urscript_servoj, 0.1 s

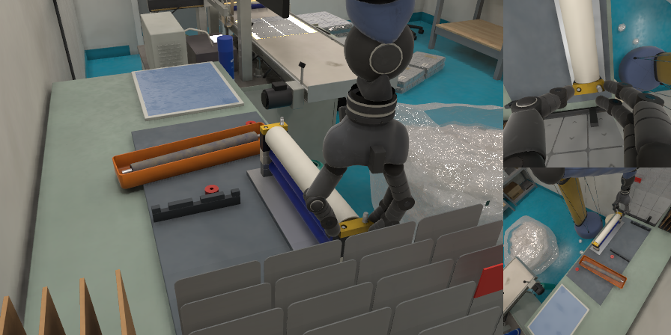R joints 94 53 -114 116 -71 -6 -7, 639 -325 1013, -2 -1 -100, -93 37 1, 44, tips 0 -34 177, 15 38 179, -15 27 177. Torso joints 903. Base. Camera 1008 55 1442, -39 -74 -54, -88 47 -2
servoj([1.6484, 0.9187, -1.9917, 2.0189, -1.2470, -0.1068, -0.1184])
rq_move(182)
set_thumb([0.000, -0.034, 0.177])
set_index([0.015, 0.038, 0.179])
set_middle([-0.015, 0.027, 0.177])
set_torso([0.903])
set_base([0.000, 0.000, 0.0000])

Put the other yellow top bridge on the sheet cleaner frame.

rq_move(205)
set_thumb([0.000, -0.032, 0.177])
set_index([0.015, 0.035, 0.179])
set_middle([-0.015, 0.026, 0.177])
set_base([0.000, 0.000, -0.0004])
